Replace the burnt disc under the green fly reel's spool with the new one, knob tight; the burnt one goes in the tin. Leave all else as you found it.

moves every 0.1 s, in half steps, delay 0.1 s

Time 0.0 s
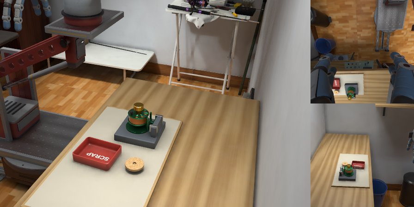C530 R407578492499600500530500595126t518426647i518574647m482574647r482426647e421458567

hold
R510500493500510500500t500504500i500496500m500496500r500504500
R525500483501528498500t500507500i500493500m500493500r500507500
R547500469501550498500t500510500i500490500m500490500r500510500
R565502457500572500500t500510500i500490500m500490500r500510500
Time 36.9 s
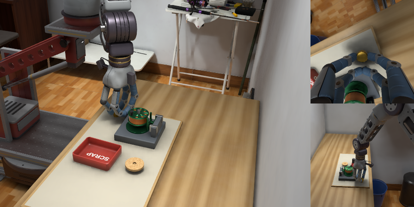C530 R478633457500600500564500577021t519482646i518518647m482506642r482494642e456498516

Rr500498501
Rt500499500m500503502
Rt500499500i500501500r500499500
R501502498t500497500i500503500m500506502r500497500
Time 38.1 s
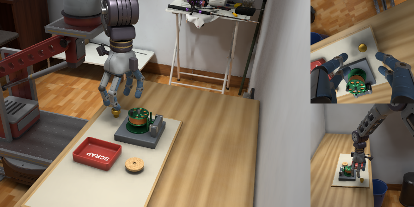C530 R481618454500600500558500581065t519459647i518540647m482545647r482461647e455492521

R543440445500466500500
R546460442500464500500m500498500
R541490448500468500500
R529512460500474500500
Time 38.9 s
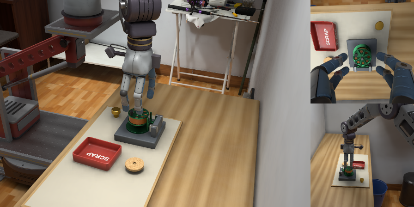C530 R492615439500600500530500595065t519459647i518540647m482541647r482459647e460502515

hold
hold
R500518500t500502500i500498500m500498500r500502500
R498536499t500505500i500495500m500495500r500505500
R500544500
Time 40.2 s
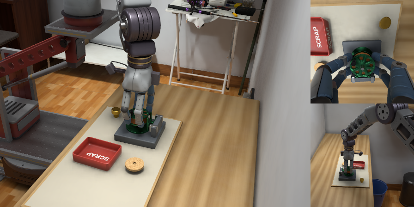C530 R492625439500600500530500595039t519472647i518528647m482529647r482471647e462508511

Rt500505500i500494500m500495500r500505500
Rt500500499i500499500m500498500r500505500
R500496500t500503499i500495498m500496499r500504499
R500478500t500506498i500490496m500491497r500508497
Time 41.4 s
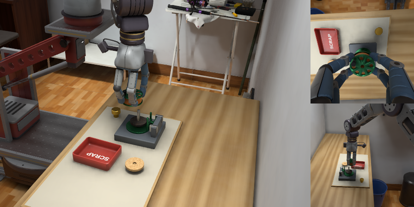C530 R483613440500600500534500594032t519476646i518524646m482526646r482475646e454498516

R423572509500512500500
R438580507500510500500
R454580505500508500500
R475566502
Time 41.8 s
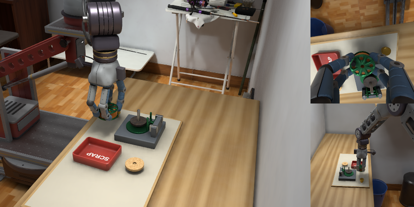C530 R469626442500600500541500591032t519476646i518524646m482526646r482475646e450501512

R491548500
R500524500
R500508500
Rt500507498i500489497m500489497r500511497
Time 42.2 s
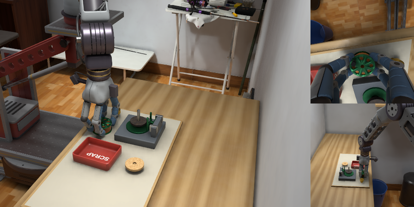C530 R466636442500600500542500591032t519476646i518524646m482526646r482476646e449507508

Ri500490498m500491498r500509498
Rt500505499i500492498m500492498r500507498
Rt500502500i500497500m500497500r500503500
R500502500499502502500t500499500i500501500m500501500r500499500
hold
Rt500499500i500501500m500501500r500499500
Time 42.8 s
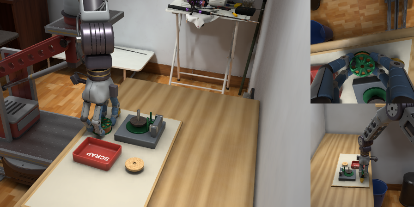C530 R466636442500600500543500590034t519475647i518524647m482526647r482475647e449507508

R500500500t500499500i500501500m500501500r500499500
Rt500497500i500503500m500503500r500497500
Rt500493500i500509500m500507500r500493500
R500496500t500490500i500511500m500510500r500490500
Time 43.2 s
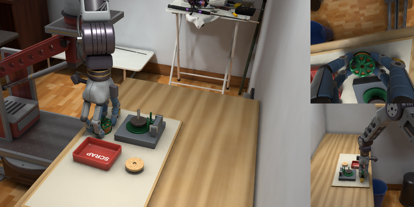C530 R466637442500600500543500590041t519471647i518528647m482530647r482471647e449507508

R500480500t500491500i500510500r500491500
R500462500
R503450499
R509448500500498500500i500501500
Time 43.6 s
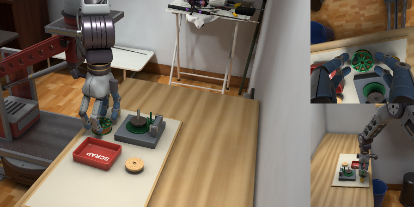C530 R466631442500600499543501590059t519463647i518537647m482537647r482463647e449504510

R529444498500494500500
R551442494500492500500
R572446491500490500500
R579454490500488500500
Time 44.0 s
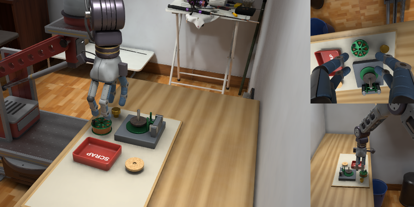C530 R474619441500600499539501592060t519462647i518538647m482538647r482462647e451499514

R579470490501486498500
R570484490501488498500
R551502494502492501500
R532512497500496500500
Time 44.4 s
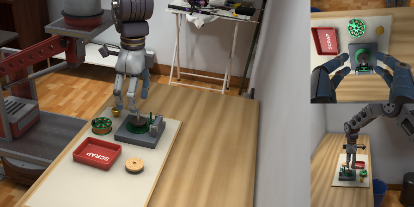C530 R490614440500600500530500595060t519462647i518538647m482538647r482462647e460501515

R512512497500498500500
hold
R500500500
hold
R500504500t499502500i500498500m500498500r500502500
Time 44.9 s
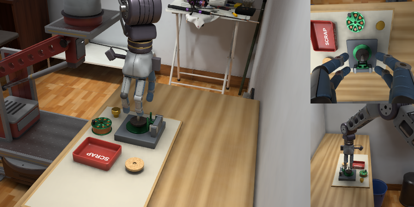C530 R492616439500600500530500596060t519462647i518538647m482538647r482462647e461503514

R500524500t499505500i500495500m500495500r500505500
R500546500
R500554500t500505500i500495500m500495500r500505500
R500546500t500505500i500495500m500495500r500505500
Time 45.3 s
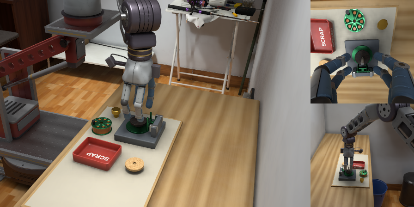C530 R492622439500600500530500596051t518466647i518534647m482534647r482466647e461505513

R500536500t500505500i500495500m500495500r500505500
R500528500t500505500i500495500m500495500r500505500
R500514500t500505500i500495500m500495500r500505500
Rt500505500i500495500m500495500r500505500
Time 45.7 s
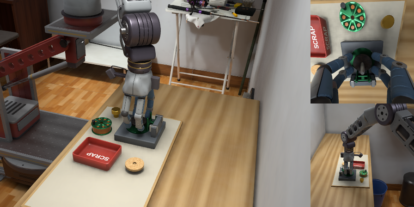C530 R492629439500600500530500596039t518473647i518528647m482528647r482472647e462510510

R500500500t500505500i500495500m500495500r500505500
Rt500505500i500495500m500495500r500505500
Rt500505500i500495500m500495500r500505500
Rt501500500i500495500m500499500r500505500
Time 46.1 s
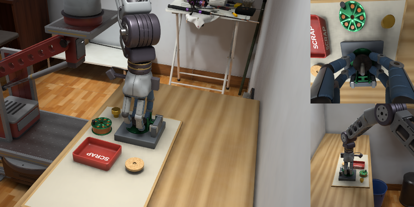C530 R492629439500600500530500596029t518478647i518523647m482524647r482477647e462510510

Rt500502499i500496499m500496499r500503499
R500496500t500506498i500492497m500491497r500508497
R500478500t500510496i500487495m500486495r500513495
R500458500t500510497
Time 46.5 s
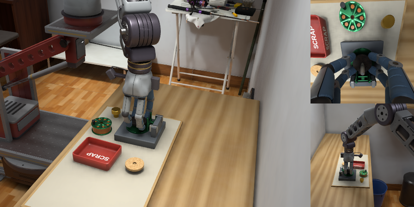C530 R492629439500600500530500596026t519479646i518521647m482522646r482478646e462510511

R500444500i500488496r500513496
R500440500
R495448496500508500500
R488460488500522500500
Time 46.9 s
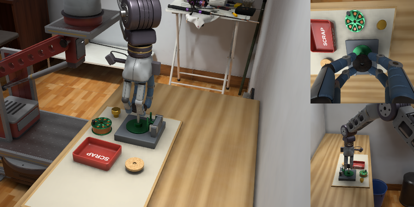C530 R491616439500600500531500595024t519480646i518521646m482521646r482479646e461503514

R472480470500552500500
R458494452500582500500
R448510441500602500500
R444520440500610500500
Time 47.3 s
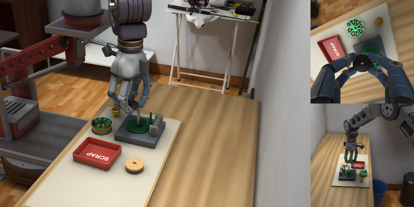C530 R484614430500600500575500566024t519480646i518521646m482521646r482479646e456507510

R443528437500612500500
R444534440500610500500
R450536445498598499500
R458538452498584499500
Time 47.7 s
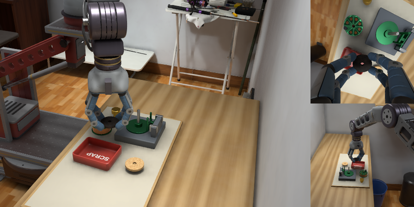C530 R472620418500600500600500495024t519480646i518521646m482521646r482479646e450519502

R471536467500558500500
R482532481499534502500
R493518492497516501500
hold
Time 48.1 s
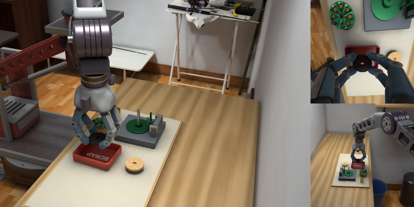C530 R468627413500600500594500465024t519480646i518521646m482521646r482479646e448527499

R500498500500500500500
hold
hold
R501514498
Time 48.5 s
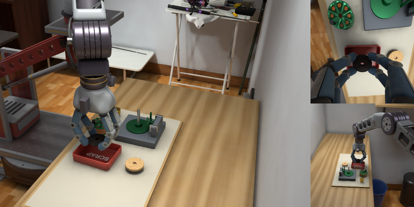C530 R468627413500600500594500465024t519480646i518521646m482521646r482479646e448527499

R501530498t499508497i501488496m501488497r501512496
R500536500i501488496m501488497r501512496
R500530500i501488496m501488497r501512496
R500522500i501488496m501488496r501512496
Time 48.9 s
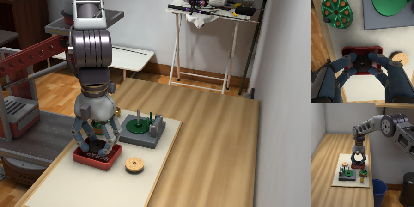C530 R468633413500600500594500465024t519480646i518521646m482521646r482479646e449531498

R500518500i501488496m501488496r501512496
Ri502488496m502488496r502512496
Ri502488496m502488496r502512496
Ri502488496m502488496r502512496
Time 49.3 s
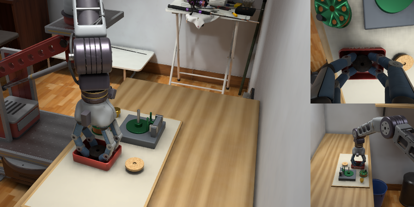C530 R468635413500600500594500465024t519480646i518521646m482521646r482479646e449532497

Ri502488496m502488496r502512496
Rt499506498i501491497m501491497r501509497
Rt500502499i500497499m500497499r500503499
R500498500t500499500i500501500m500501500r500499500
hold
R500496500t500499500i500501500m500501500
R500492500t500499500r500499500
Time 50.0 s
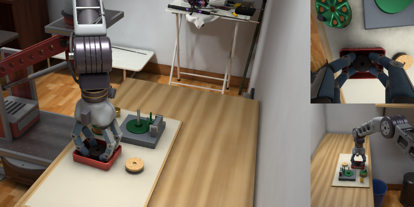C530 R468635413500600500594500465028t519478646i518523646m482523646r482477646e449532497

R500486500t500497500i500503500m500502500r500497500
R500474500t500492500i500507500m500507500r500493500
R503462499500506500500t499489500i500511500m500511500r500489500
R514460493500526500500m500509500r500491500
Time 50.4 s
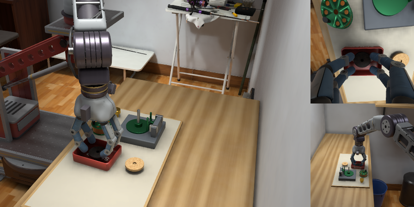C530 R468630413500600500593500464041t519471646i518529646m482529647r482471646e449529498

R530466487500550500500
R546478481500576500500i500502500r500498500
R556486477500596500500
R560496474500600500500
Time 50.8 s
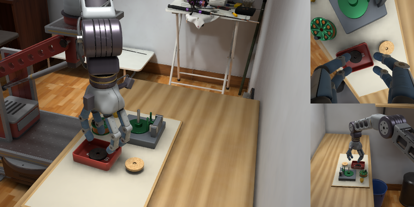C530 R475624410500600500571500429051t518466646i518534646m482534647r482466646e451531498

R557502475500598500500
R548508480500582500500
R529510489500554500500
R511506496498524499500
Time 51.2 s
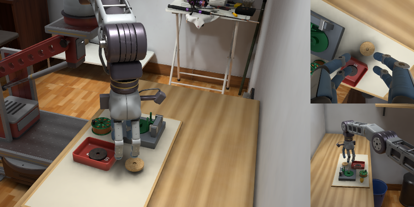C530 R486625406500600500512500401051t518466646i518534646m482534647r482466646e458558496

hold
hold
hold
R499498502
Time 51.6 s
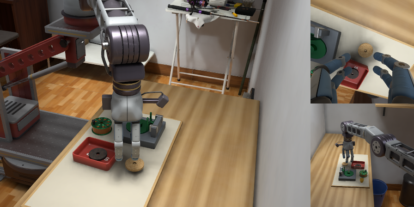C530 R486625406500600500509500400051t518466646i518534646m482534647r482466646e458557496

R501500507500498500500 B503500498
R501498512 B506500495
R503502517500498500500 B510500493
R502498521500496500500 B512500492
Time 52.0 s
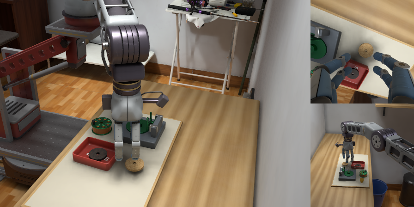C530 R486625406500600500509500400051t518466646i518534646m482534647r482466646e459546495

R503500523 B513500491
R501500522500496500500 B513500491
R500498522500496500500 B513500491
R501500518 B511501492
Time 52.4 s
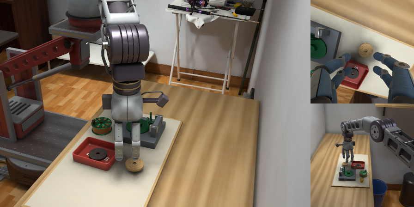C530 R486625406500600500509500400051t518466646i518534646m482534647r482466646e461537494

R501500513500498500500 B508501494
R501500509 B505500496
hold
hold
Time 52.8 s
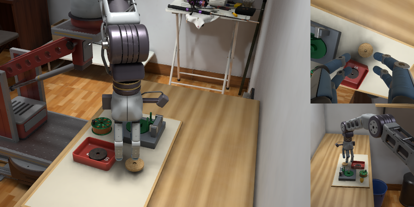C530 R486625405500600500509500400051t518466646i518534646m482534647r482466646e462532492

hold
hold
R513510494500512500500
R523520490500524500500
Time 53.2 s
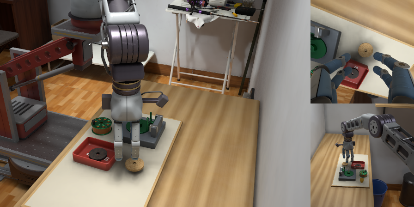C530 R487626405500600500506500400051t518466646i518534646m482534647r482466646e463533492

R526524489500528500500
R521518491500524500500
R513510494
R505504498500504500500
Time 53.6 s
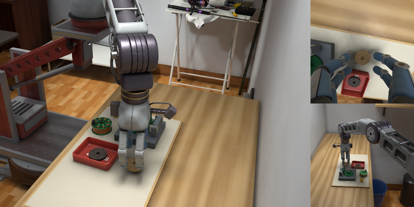C530 R491630403500600500490500401051t518466646i518534646m482534647r482466646e465542491

hold
hold
R500516500t500501500i500498500m500498500r500501500
R503530499t500505500i500495500m500495500r500505500
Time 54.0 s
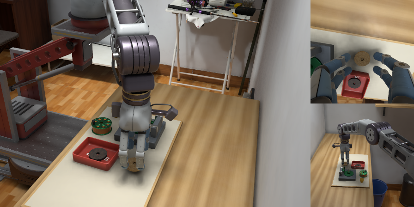C530 R491630403500600500490500401051t518466646i518534646m482534647r482466646e465542491

R503534499
R503522499t500505500i500495500m500495500r500505500
R500514500t500505500i500495500m500495500r500505500
Ri500495500m500495500r500505500
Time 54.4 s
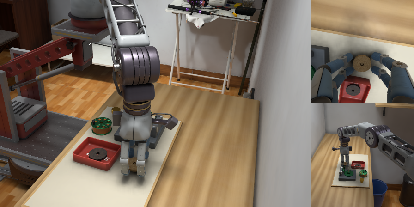C530 R492636403500600500490500401040t518472646i518528646m482528647r482472646e465547490

Rt500504500i500495500m500495500r500505500
Rt500504500i500495500m500495500r500504500
Rt500504500i500495500m500495500r500504500
Rt500504500i500495500m500498500r500499500
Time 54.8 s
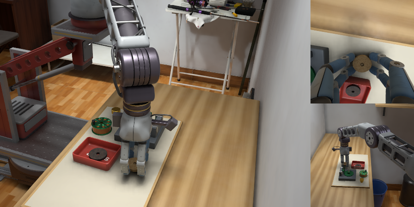C530 R492636403500600500490500401030t518477646i518523646m482524647r482476647e465546490

Rt500499500i500495500m500501500r500499500
R500496500t500502500i500496499m500495499r500505499
R501480503t500506498i500492497m500490497r500511497
R501462509500502500500t500507498m500489497r500512497
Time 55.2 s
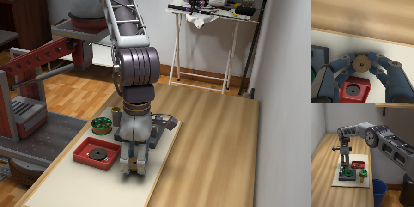C530 R492635403500600500490500401025t518478647i518520646m482523647r482476647e465545491

R500444532500506500500
R498436559500508500500m500490497r500511497
R499432579500510500500i500494498m500489497r500512497
R501442591502514501500t500505498i500492497m500488496r500513496
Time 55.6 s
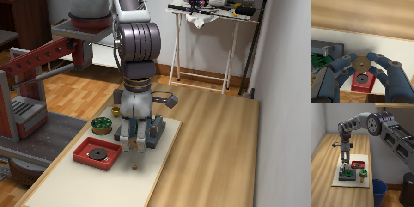C530 R492622414500600499484499401023t519480646i518519646m482522646r482476646e465521497

R502450598502516501500t500506498i500491497m500486496r500514496
R501458597502514501500t499507498i500490497r500515496
R498476587502512501500t499506498r500514496
R499496573503512499500i500491497
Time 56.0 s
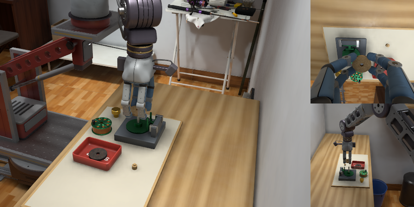C530 R492614431500600499475499403021t519481646i518518646m482522646r482477647e465503506

R501518546
R500528522
R500524506
hold
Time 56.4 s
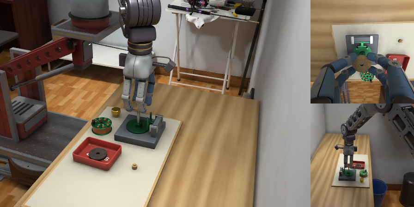C530 R492618440500600500471500404020t519482645i518518646m482518646r482479646e465497511

Rt499506499i500488496r500513496
hold
R498498499499500497500
R496496499497500486500
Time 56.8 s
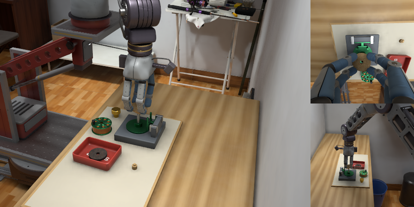C530 R492618439501600500471500404020t519482646i518518646m482518645r482480646e465497511

R492494499495500474500
R492496499493500467500
R494498500493500467500
R496498500495502479500
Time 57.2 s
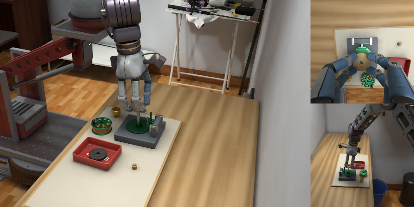C530 R491617439521598496471502404020t519482646i518518646m482518645r482480646e458493511

hold
Ri500487495m501492498
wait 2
R498502499
R498504499
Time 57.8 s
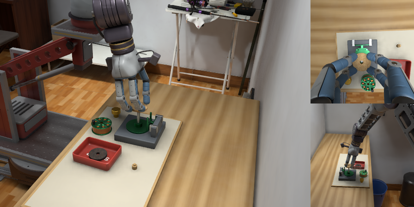C530 R491616439525597495471503404020t519482646i518518646m482518646r482480646e457493512

R498508499
R500510500
R500512500
R500512500
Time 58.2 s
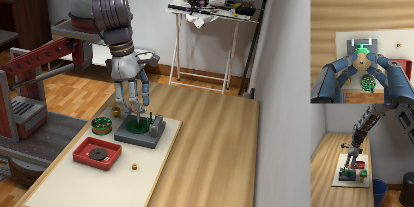C530 R491618439525597495471503404020t519482646i518518646m482518646r482480646e457494511

R500512500r501512497
R500512500
R500512500
R500512500
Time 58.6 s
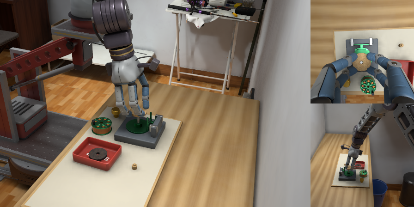C530 R491620439525597495471503404020t519482646i518518646m482518646r482480646e457495510

R500512500
R500512500
R500510500
R500510500
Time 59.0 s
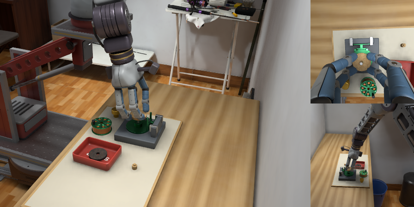C530 R491623439525597495471503404020t519482646i518518646m482518646r482480646e457497509

R500512500
R500512500
R500512500
R500510500
